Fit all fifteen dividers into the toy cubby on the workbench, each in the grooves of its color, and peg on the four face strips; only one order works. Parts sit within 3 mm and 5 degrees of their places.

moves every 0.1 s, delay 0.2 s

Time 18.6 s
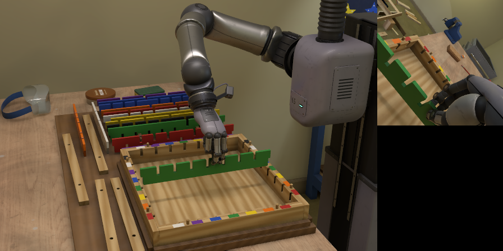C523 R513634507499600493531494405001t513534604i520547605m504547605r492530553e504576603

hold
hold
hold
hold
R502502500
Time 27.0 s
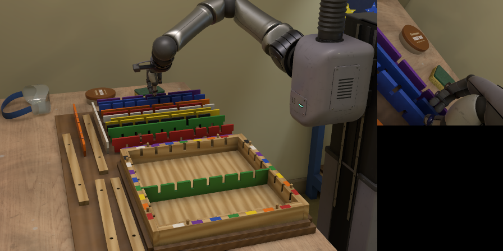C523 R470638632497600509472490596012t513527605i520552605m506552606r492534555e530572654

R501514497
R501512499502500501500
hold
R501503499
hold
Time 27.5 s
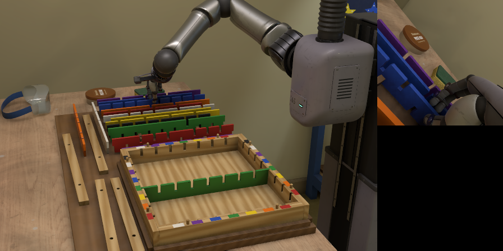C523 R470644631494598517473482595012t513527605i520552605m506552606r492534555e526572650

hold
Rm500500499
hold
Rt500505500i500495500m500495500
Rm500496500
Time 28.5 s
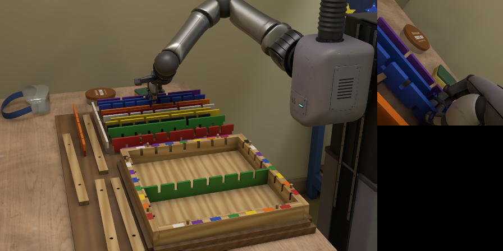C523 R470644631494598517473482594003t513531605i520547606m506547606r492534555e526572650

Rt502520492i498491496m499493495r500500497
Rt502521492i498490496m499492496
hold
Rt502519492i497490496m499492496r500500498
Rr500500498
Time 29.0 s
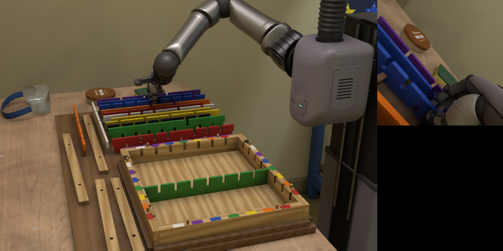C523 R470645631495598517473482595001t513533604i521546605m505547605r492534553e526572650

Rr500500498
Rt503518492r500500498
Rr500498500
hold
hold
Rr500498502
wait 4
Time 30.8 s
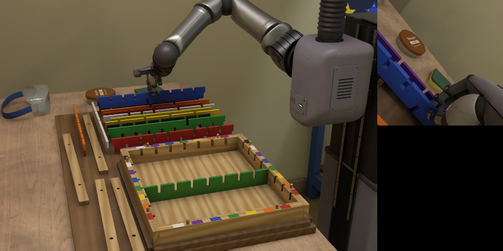C523 R470634631494598517472482594001t512533604i519547606m505547605r492530552e529569652

R513479447500481499500e497482485
R516489434499476499500e491481478
R518497427499474499500e487481472
R519499425498473499500e486482468
R519500425498473498500e485483465
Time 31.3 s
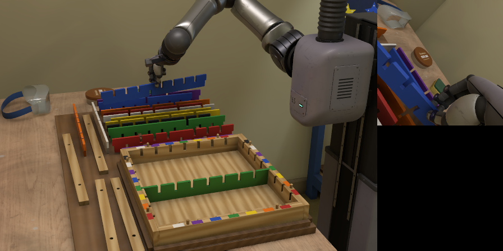C523 R475625610491599514448483584001t512533604i519547606m505547605r492530552e528562646

R519500425498472498500e485484462
R519500425498472498500e486485459
R519500424498472498500e487487457
R519499424498472498500e488490456
R518499424499473498500e488493455
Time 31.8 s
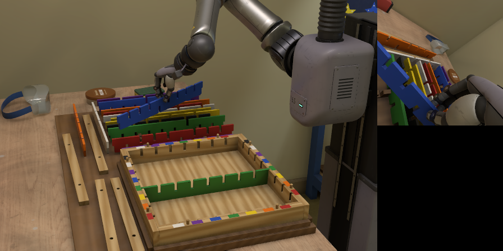C523 R482625578489599508419486557001t512533604i519547606m505547605r492530552e521555629

R518500424499473498500e490495454
R518500424499472498500e492498454
R519500424498472498500e494500455
R519499424498472498500e495502456
R518499424499472498500e496505455
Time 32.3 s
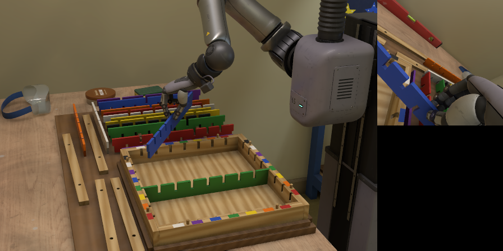C523 R489625546489599503403489521001t512533604i519547606m505547605r492530552e517553609

R517499424499473498500e497507456
R517501428499474498500e498510457
R516503434499476499500e498512461
R512508450499481499500
R507513467499488500500
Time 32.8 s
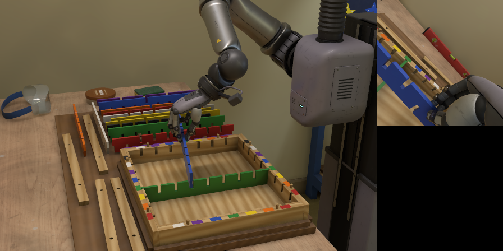C523 R496626516492600499402492483001t513533604i519547606m505547605r492530552e515556591

R503511483500494500500
R501506493
hold
R501500500499500500500
hold
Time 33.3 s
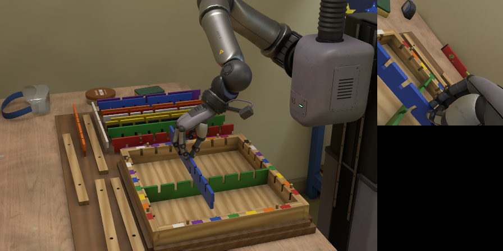C523 R498630507493600498404492472001t513533604i519547606m505547605r492530552e515559584

hold
hold
R501501500500499501500
R501503500500498501500
R501507500501498501500
R501510500
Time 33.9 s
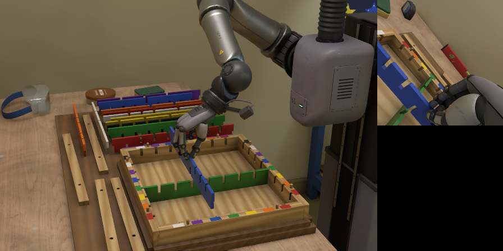C523 R498630507492600497404492472001t513533604i519547606m505547605r492530552e515559585

R501512500
R501513500
R501510500
R501505500
hold
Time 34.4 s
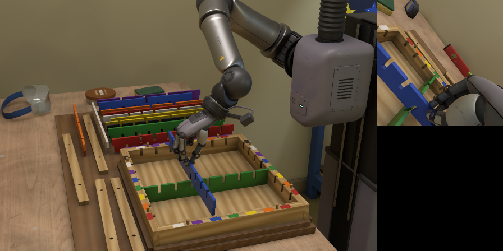C523 R498635507492600498405491470001t513533604i519547606m505547605r492530552e514560583

hold
R502502500499500500500
R503505500
R503507501
R502508500500500501500
R501507499
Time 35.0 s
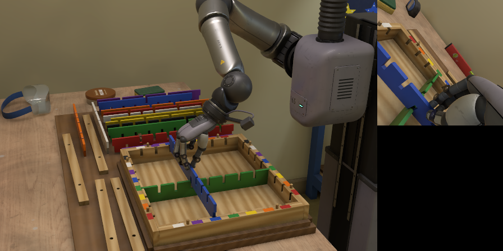C523 R498637507492600497405491470001t513533604i519547606m505547605r492530552e514561583

R501505498
R500503497
R499502497
hold
R499501499501500500500
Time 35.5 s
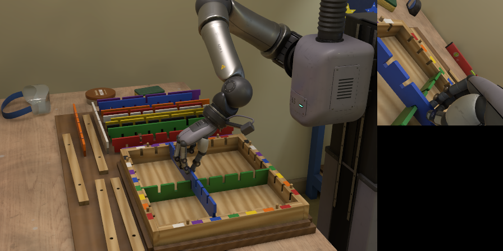C523 R498639507491600497405491470001t513533604i519547606m505547605r492530552e514562582

hold
R500502500
R501502500
R502502500
hold
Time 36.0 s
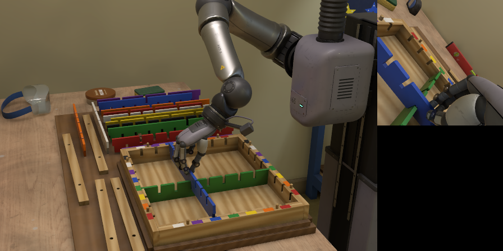C523 R498639507491600498405491470001t513533604i519547606m505547605r492530552e514562581

hold
hold
hold
hold
R501501500e497504501
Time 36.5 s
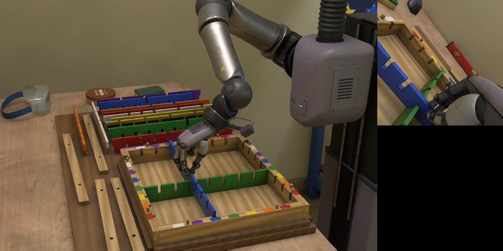C523 R498640507491600498405491470001t513533604i519547606m505547605r492530552e514562581

R501503499
R500505499
R500506499
R501506500
R501506500
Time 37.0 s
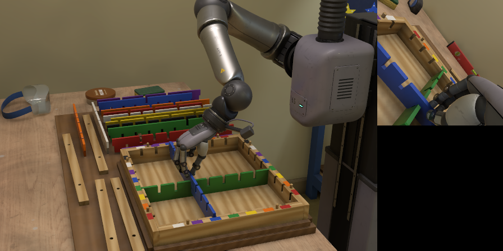C523 R498641507491600498405491470001t513533604i519547606m505547605r492530552e513564581

R501505500
R500504500
hold
hold
Rt502514495i499492497m500494497r500499501
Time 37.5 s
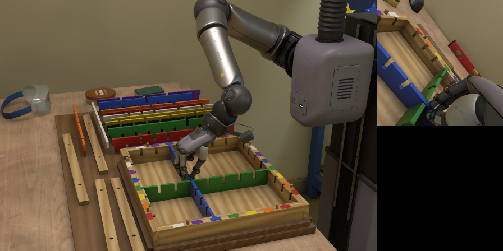C523 R498643507491600498405491470001t513533604i519547606m505547605r492530552e513564580

Rt500505498i500497499m500498499r500499500
Rt500499500i500501500m500501500r500501500
Rt500498500i499502500m500502500r500501499
Rt500497500i500503500m500503500
Rt500497500i500503500m500503500
hold
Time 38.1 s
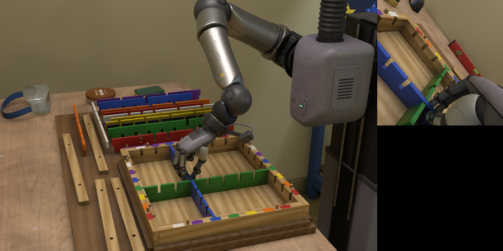C523 R498644507491600498405491470006t513531604i519549606m505549605r492530552e513565580

Ri500502500r500501502
Rt500499500r500502503
Rt500499500r500502503
R501498500r500502502
R501488500
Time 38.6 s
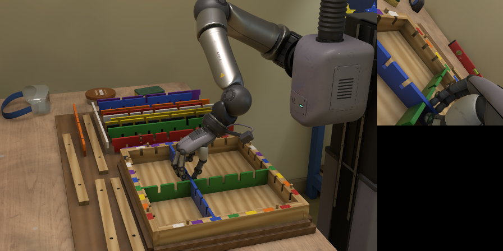C523 R498644507491600498405491470011t513528604i519552606m505551605r492532555e513565580

R500478503499501500500
R496472514499508500500i501500500
R491475529500516500500
R486483544500525500500e500488524
R482492554500530500500e498492527
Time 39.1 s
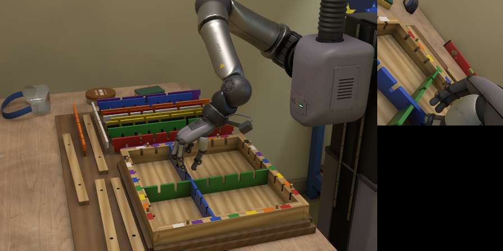C523 R497636511491600498403491478011t513528604i520552606m505551605r492533556e514560584

R480497560500534500500e497495528
R479499562500535499500e498496528
R479499563501536499500e498497529
R479500563501536500500e498498529
R479500563501535500500e498500530
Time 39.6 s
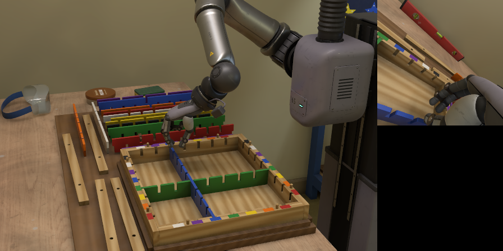C523 R489634536492600501404492525011t513528604i520552606m505551605r492533556e513557597

R479500563500535500500e499501531
R480499563500535500500e499503532
R480499563500536500500e500504531
R480499562501536500500e500506531
R479500561501535500500
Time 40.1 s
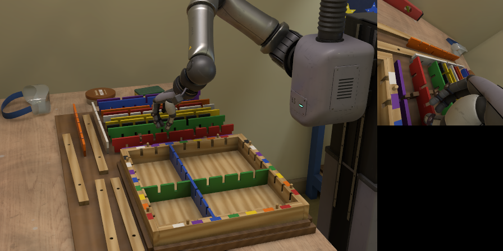C523 R480634563494600505429492570011t513528604i520552606m505551605r492533556e513558610

R481501557500532500500
R483502550500528500500
R489506536500520500500
R493510523501513500500e497510509
R497509511501507500500
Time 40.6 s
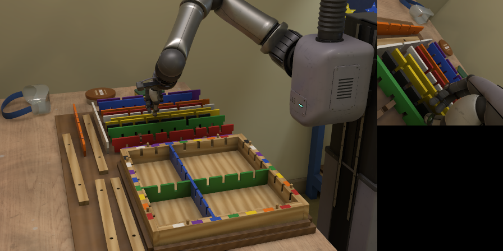C523 R472635587497600507466493594011t513528604i520552606m505551605r492533556e514560621

hold
hold
hold
hold
hold
hold
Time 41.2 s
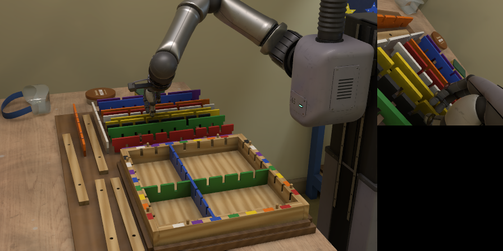C523 R471637590498600507472492596011t513528604i520552606m505551605r492533556e513563622

R501499498
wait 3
R503504499503500501500
R505508498506500502500
R505513498508500503500
R505514497508500503500
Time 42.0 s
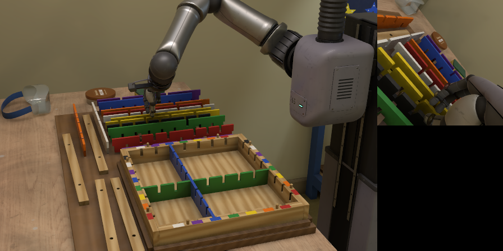C523 R472638590497600509472491596011t513528604i520552606m505551605r492533556e512563620

R503514498
R502513499
R501508500
Rt500499500
Rt499498501
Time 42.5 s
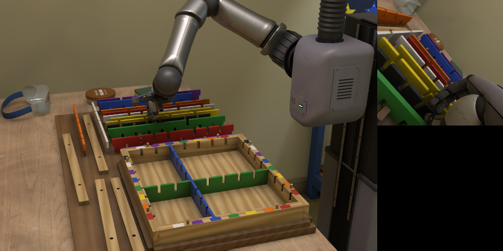C523 R473644589495598517473482595010t513529604i520552606m505551605r492533556e510565615

Rt499497501m500501500
hold
Rt499496501
Rt499504500i500494499m500496500
hold
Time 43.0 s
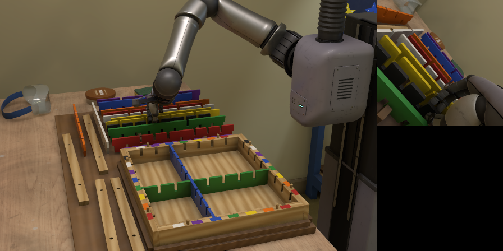C523 R473644589495598517473482595010t513529604i520552606m505551605r492533556e510565615

Rt500505500i500494500m500496500
Rt500502500i500498500m500496500
Ri499499500m500499500
Rt501509497i498496498m500498499r500501499
Rt502516494i498493497m500495497r500500498
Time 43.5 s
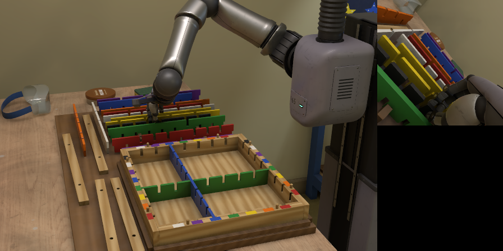C523 R473644589494598517473482595004t512531605i521547606m505547605r492533556e510565615

Rt503521491i498490496m500492496r500500497
hold
Rt502519492i498490496m499491496r500500498
Rr500500498
Rr500500498
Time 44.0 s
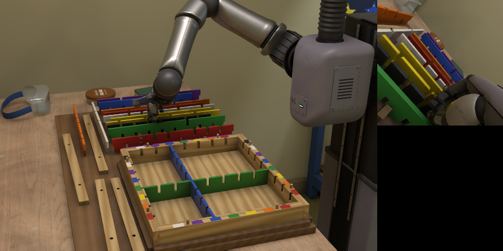C523 R473644589495598517473482595001t513533604i520547605m506547605r492533553e510565615

hold
Rr500500498
Rr500498501
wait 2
Rr500498501
Rr500498501
Rr500498501
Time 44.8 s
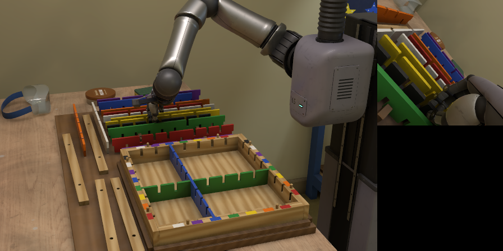C523 R473644589495598517473482595001t512533604i520547605m505547605r492529553e510565615

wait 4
R501487499
R501474499
R501460499
R502455498500498500500e518474504
R505459495499490499500
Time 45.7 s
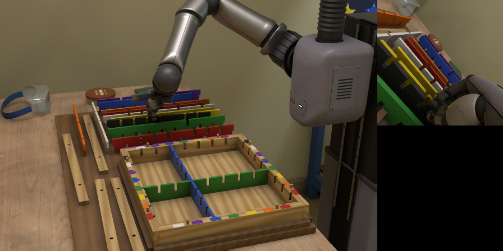C523 R473638589495598517473482595001t512533604i520546605m505547605r492529553e512561617

R507467490497481499500
R510480486495472498500
R512490483494466497500e514494525
R513497482495463496500e511499527
R514499481495462495500e510502528
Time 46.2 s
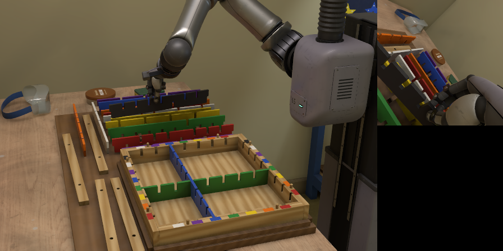C523 R475626585493599510447487584001t512533604i520546605m505547605r492529553e520553623

R513499480496462495500e510504527
R513499480497462496500e509506526
R513499480498462496500e508508525
R513499480498462496500e508510524
R513499480499462496500e507511523
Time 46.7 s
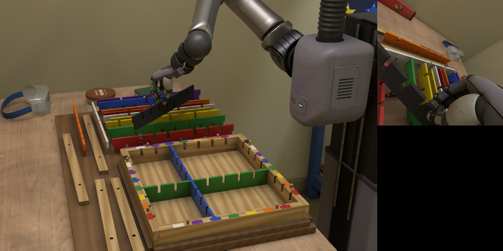C523 R481626577496600502410496543001t512533604i520546605m505547605r492529553e524555634

R513499480499462497500e506512521
R513499480500462498500e505513519
R513499480500462498500
R514499479500462499500
R513499479500462499500
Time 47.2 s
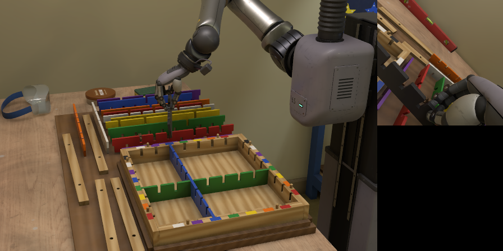C523 R486626569501600500401501488001t512533604i520546605m505547605r492529553e527560642

R513499479500462499500
R513500480500462499500
R513500480500462499500
R513500480500461500500e493512503
R513499480499461501500
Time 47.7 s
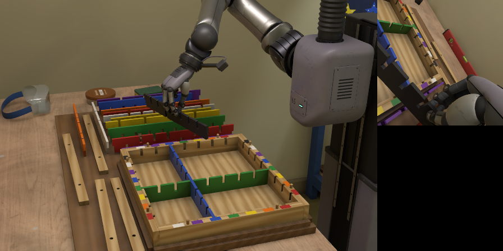C523 R491626560502600501422502437001t512533604i520546605m505547605r492529553e527563646

R513499480498461501500
R514499480497462501500
R513499480497462501500
R513500480496462501500
R513500480496462501500
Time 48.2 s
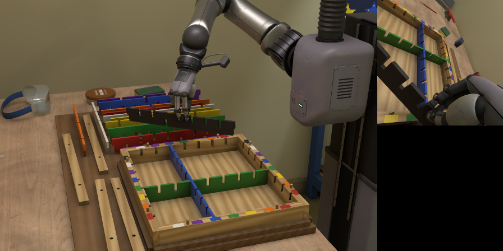C523 R497625552501600499468500405001t512533604i520546605m505547605r492529553e522568645

R513501481495462501500e481522488
R512503482495464500500
R510509486496472500500
R507513490497482500500
R504512495498490500500
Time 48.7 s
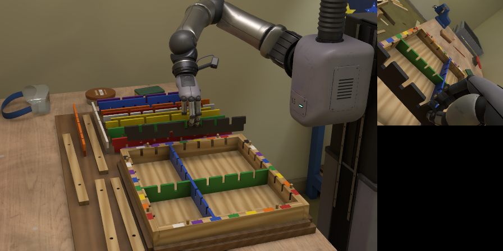C523 R501627544502600494520493402001t512533604i520546605m505547605r492529553e515576639

R502506498499496500500
R501502499
hold
hold
R501503500498501501500
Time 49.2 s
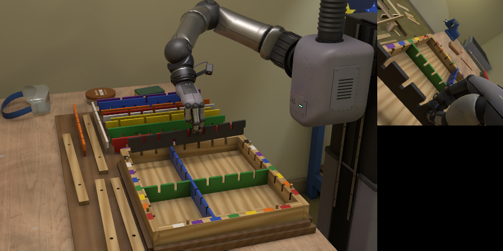C523 R502630543503600492528492404001t512533604i520546605m505547605r492529553e513578638

R501506501496502502500
R502510501
R501511501
R501513499
R501513499
R501510499
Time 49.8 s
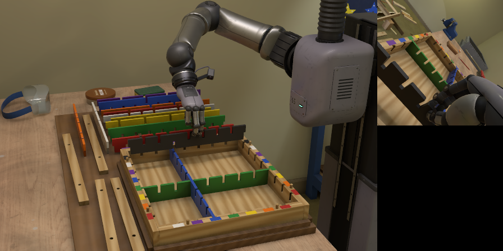C523 R502633543501599489526489404001t512533604i520546605m505547605r492529553e514580640

hold
hold
hold
hold
R500502500499500500500
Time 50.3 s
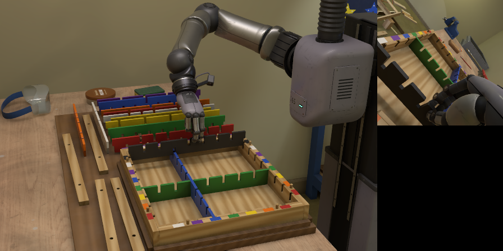C523 R502636543501599489526489404001t512533604i520546605m505547605r492529553e513581639

R500504500
R500507501
R500508500
R501507499
R502505498
R503503498
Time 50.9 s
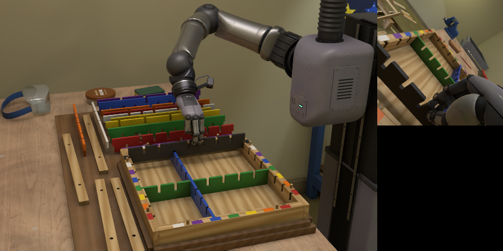C523 R502639544501599488526488404001t512533604i520546605m505547605r492529553e513583640

R503502497
R502501497
R501501497
R500500498500500501500
R499500499
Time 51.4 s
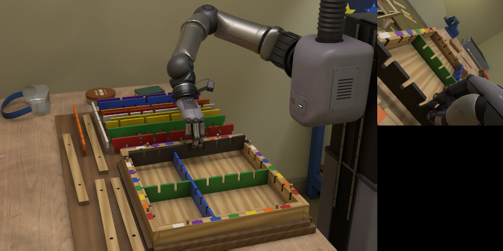C523 R502640543501599488526488404001t512533604i520546605m505547605r492529553e512583639

R499500500
hold
hold
R500499500
hold
